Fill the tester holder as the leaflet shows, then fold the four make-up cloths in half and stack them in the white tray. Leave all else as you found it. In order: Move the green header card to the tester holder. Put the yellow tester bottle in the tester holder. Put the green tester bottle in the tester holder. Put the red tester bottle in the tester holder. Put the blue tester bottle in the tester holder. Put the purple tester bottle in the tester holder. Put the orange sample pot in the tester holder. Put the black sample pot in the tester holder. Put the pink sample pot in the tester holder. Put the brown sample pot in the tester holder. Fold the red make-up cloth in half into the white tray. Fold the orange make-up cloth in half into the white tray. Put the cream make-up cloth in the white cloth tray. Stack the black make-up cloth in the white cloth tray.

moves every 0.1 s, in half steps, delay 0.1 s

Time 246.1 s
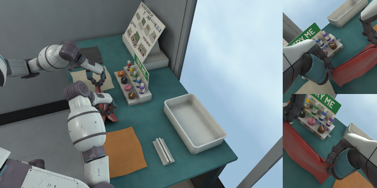C544 R460714437501600500587499550005t519549652i531572655m506578653e470705323 L445707483500600500402500482000t523445650i529428654m506433654e330712520

R504468501e510486514 L508480500
R507468502e510484512 L508480500
R509470502e513482509 L510482499
R511470501e522466504 L512480499
R512470499e532448497 L512482499
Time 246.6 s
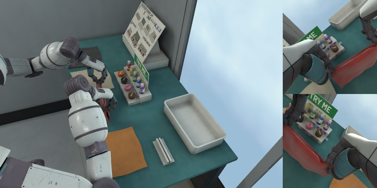C544 R462706437501600500587500550005t519549652i531572655m506578653e473700325 L447702483500600500402500483000t523445650i529428654m506433654e336711521

R514470498e535438490 L512482499
R516472497501500502500e533434486 L514482498
R516472497e531434485 L513482496
R520474496e528438483 L513482496
R520474496e519454488 L513482496
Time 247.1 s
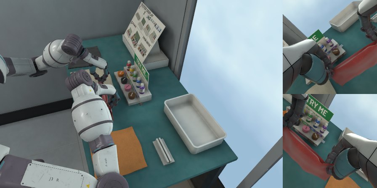C544 R466699437500600500587500550005t519549652i531572655m506578653e482684322 L450697482500600500402500483000t523445650i529428654m506433654e343710521

R520476496e510472491 L514482498
R520476496 L514484498
R518478497 L512486499
R512484499 L508490498e512490507
R508488500 L506492498e504482513
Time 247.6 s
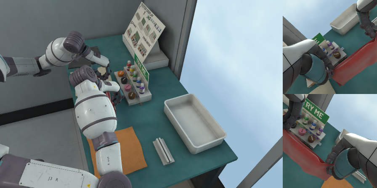C544 R470693436500600500587500550005t519549652i531572655m506578653e484679320 L454693481500600500402500483000t523445650i529428654m506433654e348708522

R504494499 Le499486511
hold
hold
hold
hold
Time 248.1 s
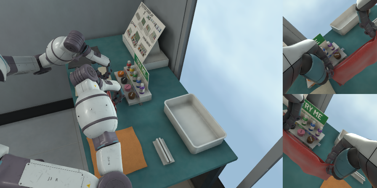C544 R471693436500600500587500550005t519549652i531572655m506578653e484679320 L454693481500600500402500483000t523445650i529428654m506433654e348706523

hold
hold
hold
hold
hold
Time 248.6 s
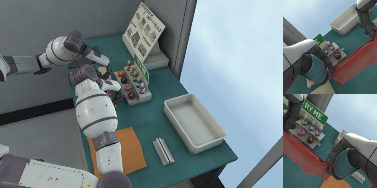C544 R471693436500600500587500550005t519549652i531572655m506578653e484679320 L454693481500600500402500483000t523445650i529428654m506433654e348706523

hold
hold
hold
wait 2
R508498493 L508498493
R517496487 L517496487
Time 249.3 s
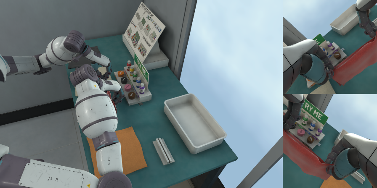C544 R471693436500600500587500550005t519549652i531572655m506578653e484678320 L454693481500600500402500483000t523445650i529428654m506433654e349706523

R527492477 L527492477500498500500
R535492469 L533488469e545484503
R541490463 L539488461e551470510
R544488460 L542488460e559476501
R547486461 L544488460500498500500e564484491
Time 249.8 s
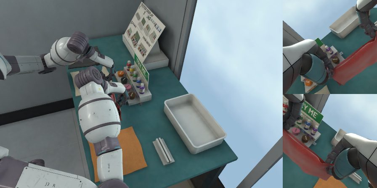C544 R479690429500600500587500550005t519549652i531572655m506578653e483676309 L462690474500600500402500482000t523445650i529428654m506433654e362702523

R548488459 L546486459e558472499
R548488459 L546486459499498498500e557472496
R546488459 L544486460
R547488463 L544488460499498498500e561490482
R550488464 L547488463e557470494
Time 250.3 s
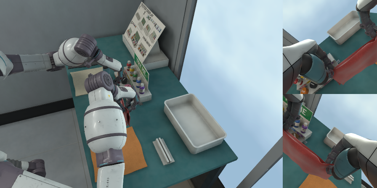C544 R491687419500600500587500550005t519549652i531572655m506578653e481673296 L473687464500600500402500480000t523445650i529428654m506433654e378697520

R550492466500498500500 L550488464e554468492
R553490468 L551488468500498500500e555480482
R554494469 L552490470
R556494471 L555490473
R557496475 L557492475
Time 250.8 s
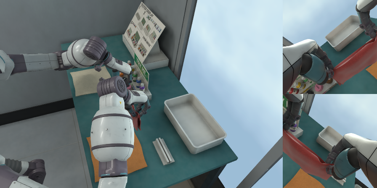C544 R504685410500600500586500551005t519549652i531572655m506578653e479671288 L486684455499600500402499479000t523445650i529428654m506433654e392692515

R558496477e496486478 L558492477
R559498480 L559492480499498498500
R561498482 L558492483
R560500484 L558496485499500498500
R561502488 L561494488
